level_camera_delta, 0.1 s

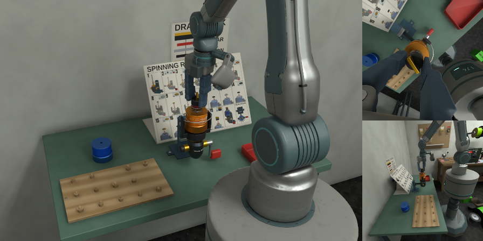R 74 567 1041, -1 100 0, 74 0 -67, 36. Base. Camera 836, 1 52 85, 100 -2 0

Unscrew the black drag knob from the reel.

R505499508501440499491 B500500500
